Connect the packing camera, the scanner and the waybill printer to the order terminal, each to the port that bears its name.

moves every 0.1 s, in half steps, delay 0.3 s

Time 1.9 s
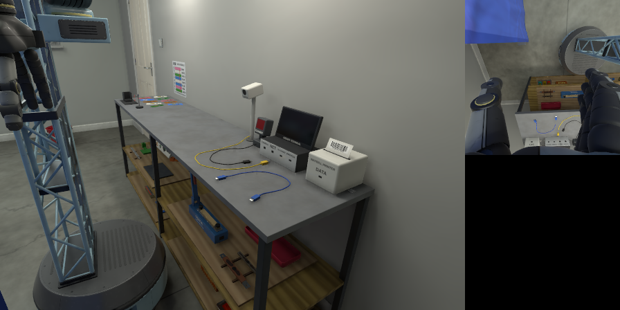C523 R389533388499600500456500590152t500408676i530590678m500590678r470590678e422375454

hold
Ri500503499r500503499
Ri500513494r500513494
Ri500520490r500520490
Ri500528482r500528482
Ri500522485r500522485
Ri500515489r500515489
Ri500507494r500507494
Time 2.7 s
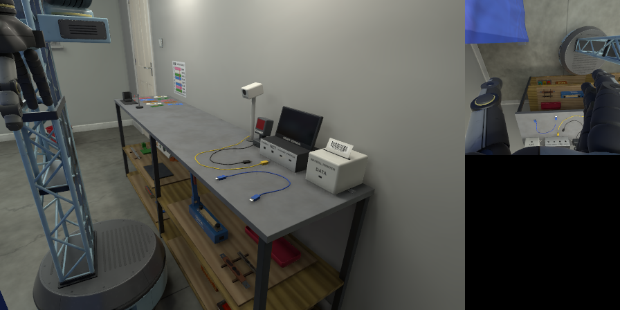C523 R389533388499600500456500590152t500408676i530609669m500590678r470609669e422375454

hold
Ri500501499r500501499
R510504510t500504500m500497500
R529508526501500498500t500507500m500493500
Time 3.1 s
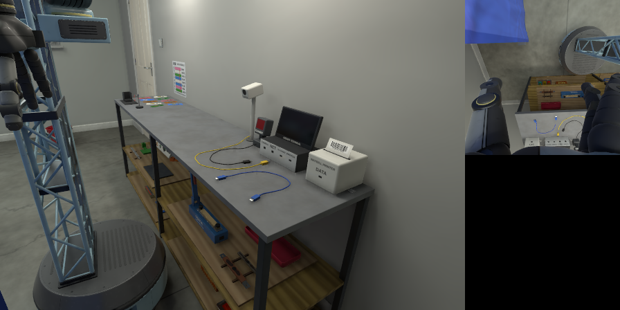C523 R389533388499600500456500590152t500407676i530623659m500590678r470623659e422375454

R545514542502498497500t500510500m500490500
R555518552502498497500t500511500m500490500
R564520557505498496500t500510499m500490499
R573522565505498496500t500508499m500489499
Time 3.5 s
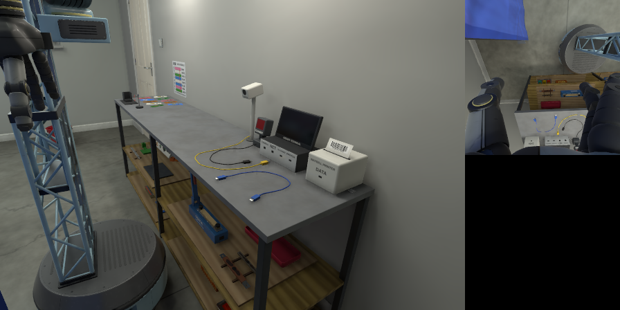C523 R394535392501600501456500590146t500414676i530623659m500583679r470623659e423374456

R576524569505498496500t500506499m500489499
R577526572503496495500t500506500m500490500e518498529
R577526572504496493500t500507500m500490500e517498526
R577524570506498494500t500508500m500489500e519502527
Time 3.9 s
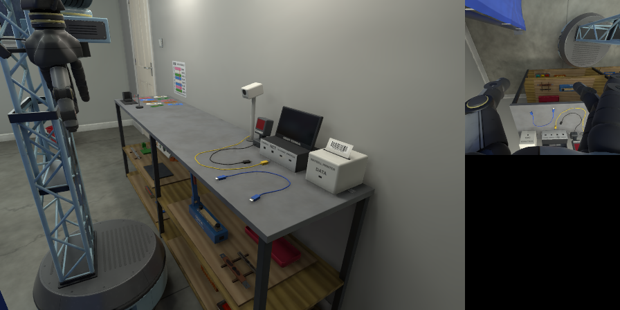C523 R409540405503600503454499589121t500425676i530623659m500569678r470623659e429374463

R579524571505498496500t500508500m500488500e523504529
R579526571505498496500t500509500m500488500
R577526572506496494500t500509500m500488498
R577526572506496494500t500509500m500488493
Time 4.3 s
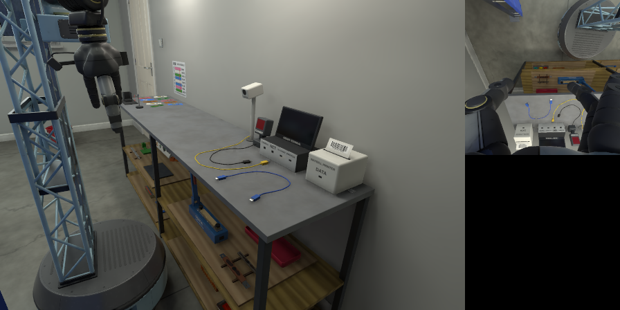C523 R426545420507600506453498588101t500432676i530623659m500557678r470623659e433374470

R579524571504498493500t500509500m500488488
R579524571504498493500t500509500m500489485
R577524570505498496500t500509500m500490489
R577524570505498496500t500509497m500490494
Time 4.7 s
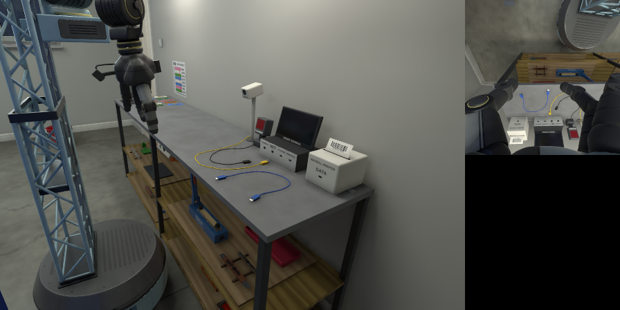C523 R443551435510599509451497587076t500441676i530623659m500541671r470623659e439377476

R579526571506498494500t500510492m500491498e522516522
R577524570504496493500t500511487e520516518
R576524569504496493500t500511484e523520525
R579524571506498494500t500511489m500498500e525522528
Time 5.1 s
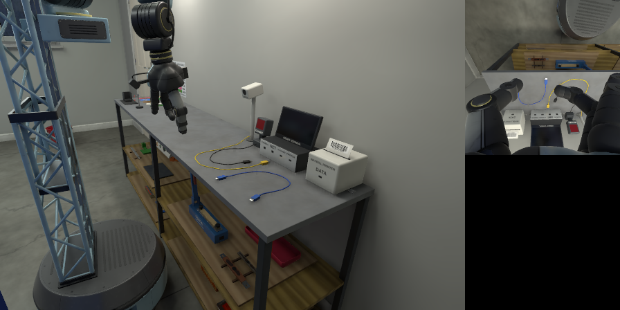C523 R460556450513598513449496586053t500453674i530623659m500529660r470623659e445381483

R578526573505498496500t500509494e527524529
R577524570505498496500t500507498
R576526569506498494500t500506500
R579524571504498493500t500494503m500499499
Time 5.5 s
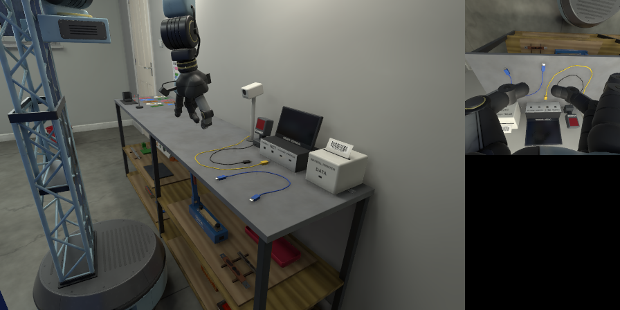C523 R477562465516597516447495585035t500466658i530623659m500525660r470623659e451385489

R577524570503498495500t500503501i500503497m500499500r500503497
R579524571506498494500m500499500
R577526570506498494500m500501500
R578526568504498493500m500501500
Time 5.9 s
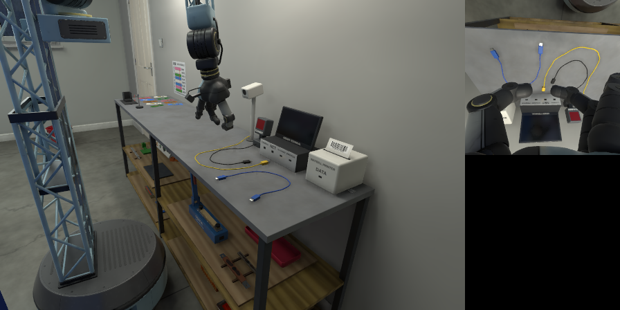C523 R494567479519596519446494584033t500468659i530623659m500524660r470623659e457392497

R577526572503496495500t500502499e523536529
R577524572505496496500
R572522564505498496500
R565520556503500495500
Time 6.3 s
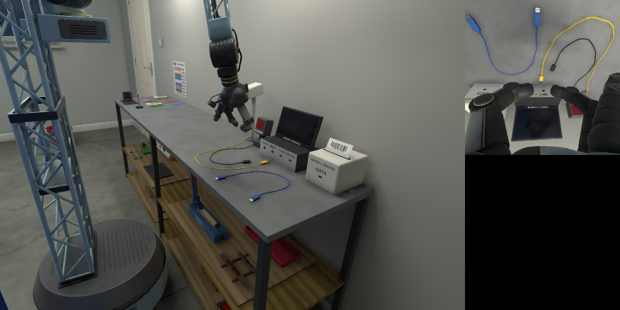C523 R509572492522595522445493583029t500472659i530623659m500525660r470623659e462397503

R554516547503500495500
R545514542503498495500
R531510527
R514504512501500498500
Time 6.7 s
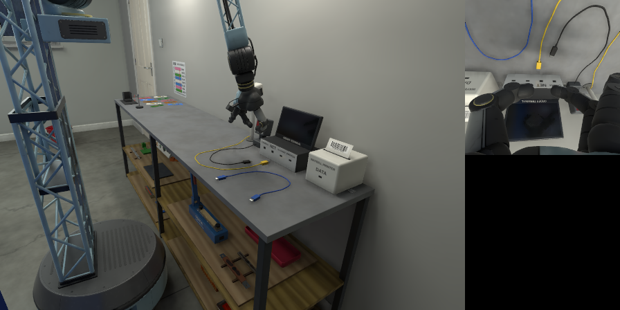C523 R525577507524594525443492582028t500473658i530623659m500525660r470623659e467407512

hold
hold
hold
hold
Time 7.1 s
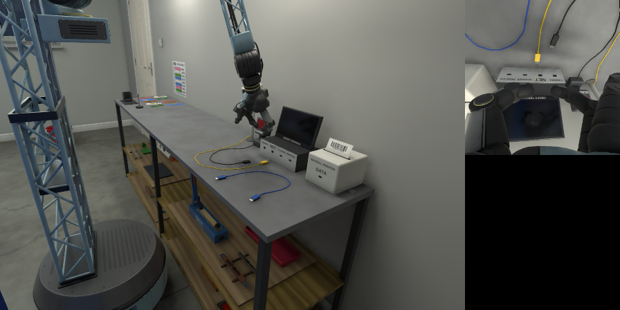C523 R529579510525593526443492581028t500473658i530623659m500525660r470623659e468409513

hold
R500504500
R500514500e499514495
R500530500e499530495
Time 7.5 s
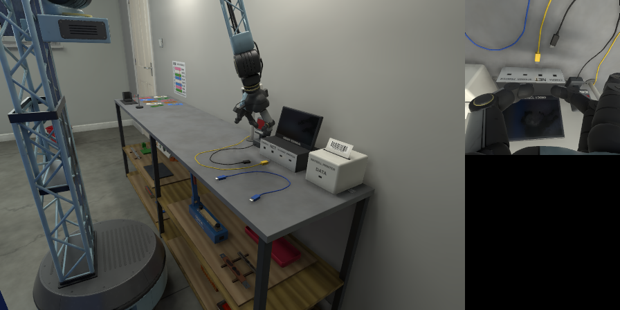C523 R529579510525593526443492581028t500473658i530623659m500525660r470623659e468409513

R498544499e499544497
R500552500e504552498
R500552500e504552498
R500544500e501544498
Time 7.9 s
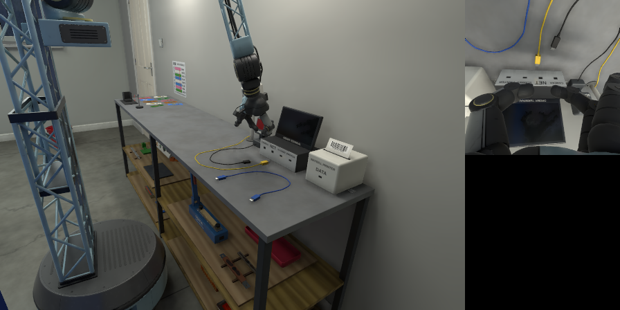C523 R529583510525593526442492581028t500473658i530623659m500525660r470623659e468413512

R500542500e500542500
R500538500e500540500
R500540500e500540500
R500538500e500540500
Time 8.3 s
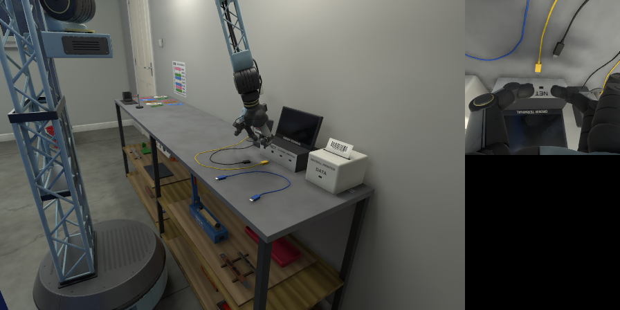C523 R529595510525593526443492581028t500473658i530623659m500525660r470623659e469425512

R499540502e500540500
R499532502e497534501
R498520499e496522502
hold
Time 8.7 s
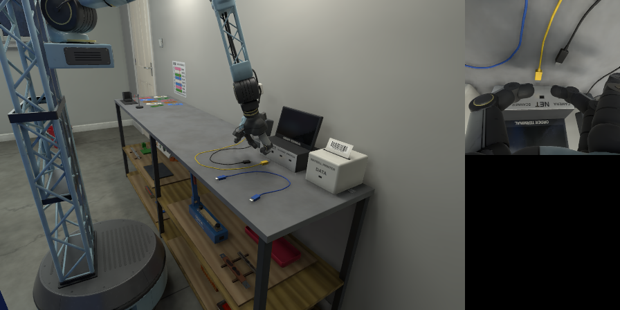C523 R529604510525593526443492581028t500473658i530623659m500525660r470623659e469434512

R500498500
hold
hold
R500502500
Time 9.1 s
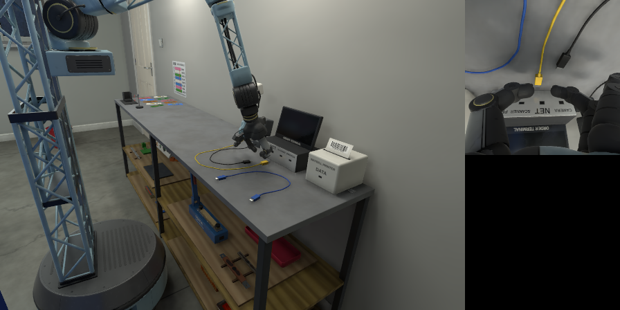C523 R529606510525593526442492581028t500473658i530623659m500525660r470623659e468436512

R503506502
R509518505
R514528508500502500500
R516532509
R514530508
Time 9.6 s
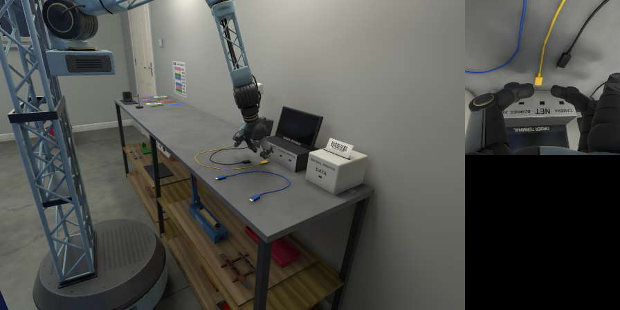C523 R530608511525593526442492581028t500473658i530623659m500525660r470623659e469438513

R510530506
R509526505
R503524502
R502518501
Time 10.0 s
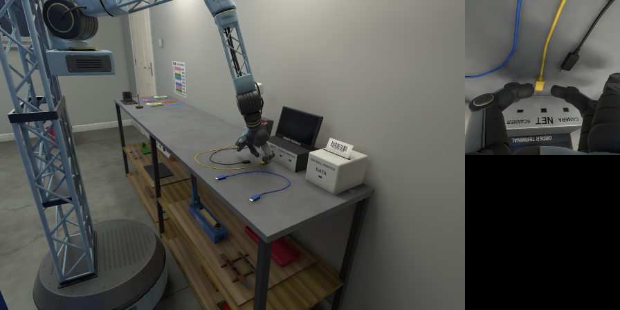C523 R533614512525593526443492582028t500473658i530623659m500525660r470623659e471445514

R500518500
R500512500
R500506500
hold
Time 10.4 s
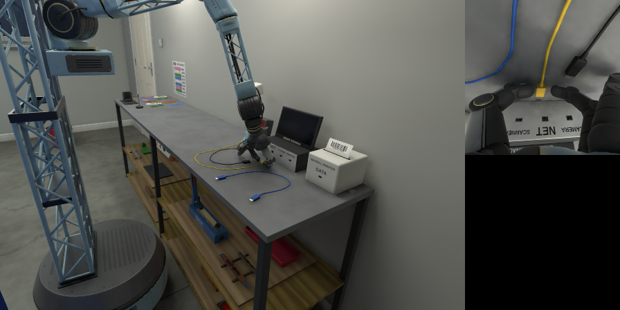C523 R534619512525593526443492582028t500473658i530623659m500525660r470623659e472449514

hold
Rt500499502
hold
Rt500498502
Rt500498502
hold
Rt500502501i500502498m500497500r500502498
Rt500504501m500495500
hold
R498504503m500495500
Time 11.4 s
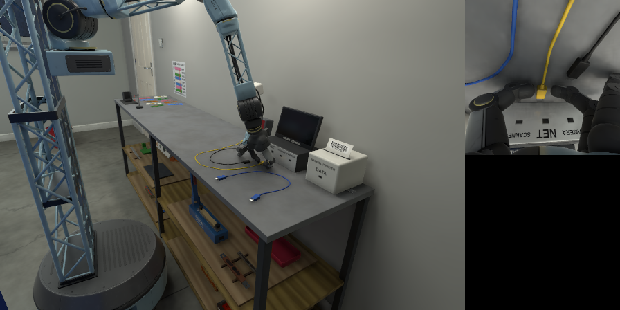C523 R534619512526593526443493582027t500474657i530622659m500524660r470622659e472449514

Rt500503501m500495500
Rm500495500
Rt500503501m500495500
Rt500501500m500496498
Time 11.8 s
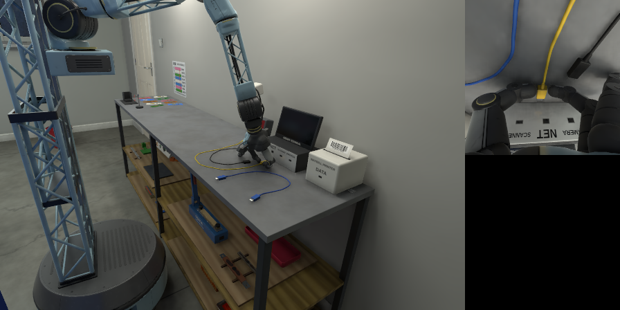C523 R534619512526593526443493582018t500478657i530622660m500519660r470622660e472449513

Rt500506496i500499500m500487492r500499500
Rt500511493i500496503m500480487r500496503
R496496502t500513493i500493506m500479487r500493506
R495482501t500514493i500492506m500478488r500494505
R490466501i500492506r500495503
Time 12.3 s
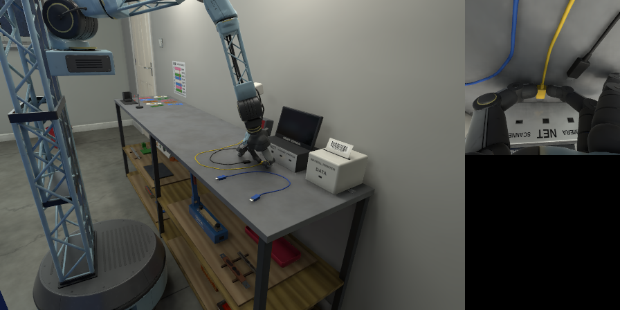C523 R534619512526593526443493582013t500479657i530620661m500515659r470619662e472449514

R481454501t500513494i500494504m500480489r500495503
R468442503t500509496i500493505m500485493r500496502e477436492
R458432501t500506498i500493504m500490496
R451424502t500507497i500495503m500489495
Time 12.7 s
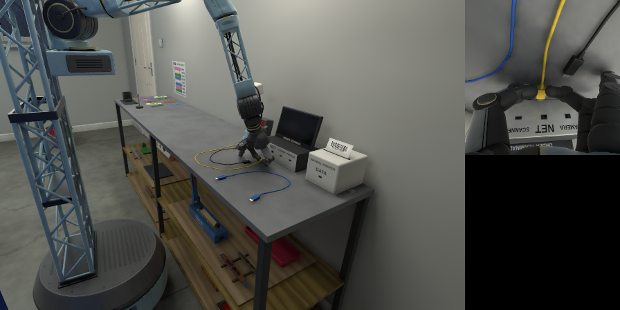C523 R533616513525593526443492582011t500480657i530612667m500515659r470611668e471446514

R443418502t500508496i500499500m500487493
R439416506t500510495i500498501m500484491r500506496
R434414506499500502500t500512494i500497501m500482490r500507496
R435434520t500513493i500496502m500480488
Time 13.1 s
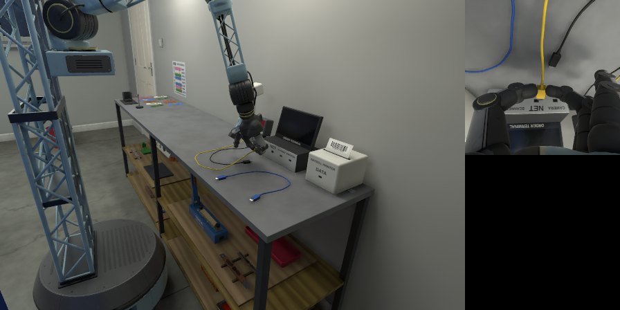C523 R525602513526593526443493582012t500479657i530604673m500515660r470601674e466431512

R439470541t500514492i500496502m500478487
R457518554499500502500i500496502m500478486
R486560557t500513493m500480488
R519582543t500509495i500496502m500485492r500499500e544572523
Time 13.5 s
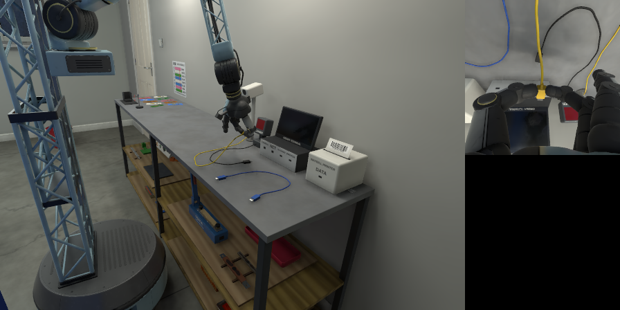C523 R510584517526593525444493582011t500480657i530601674m500515660r470605672e454411514

R548586525498498499500t500506497i500496502m500489495e548582509
R563572506t500508496i500497501m500487493r500501499
R569556496t500510495i500499500m500484492
R562540496t500512494i500499500m500482490
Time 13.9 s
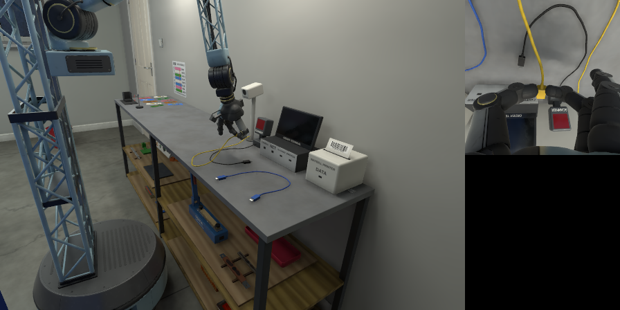C523 R509597527525594525443494582012t500480657i530597676m500515660r470604673e462423518

R547528502t500513493m500480488r500506496
R529514503t500514492m500478487r500506496
R513504501t500513493m500480488
Rt500509495i500498501m500485492r500504497
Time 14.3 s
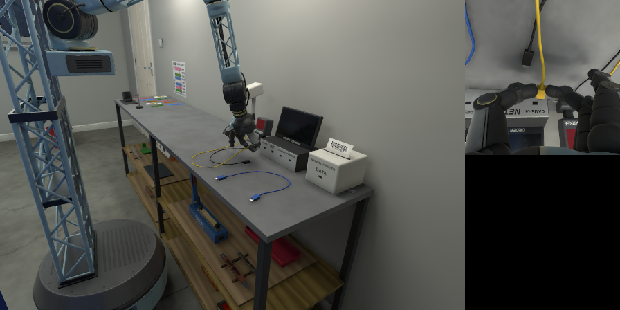C523 R522608527525594525443494582012t500480657i530594677m500515660r470602674e468435517

Rt500506497i500497501m500490495
Ri500498500r500505497
Ri500515492
Ri500515493
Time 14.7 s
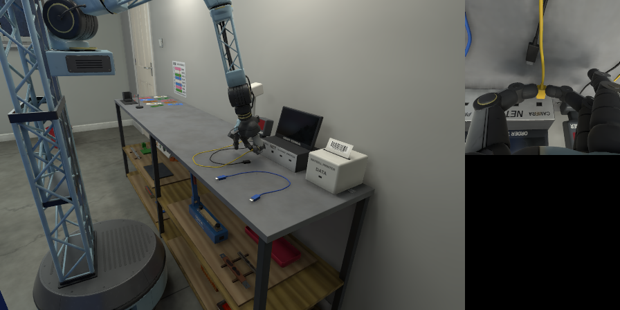C523 R525609527526593524443494582012t500480657i530593677m500515660r470601674e468436517

Ri500514492r500506496
Ri500514491r500505496
Ri500514491r500505496
Ri500513491m500490495r500506496
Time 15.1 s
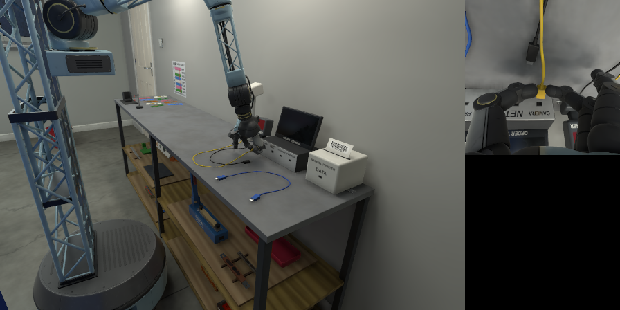C523 R525609527526593524443494582012t500480657i530605671m500515660r470605672e468436517

Ri500511491r500506496
Ri500505495
hold
hold
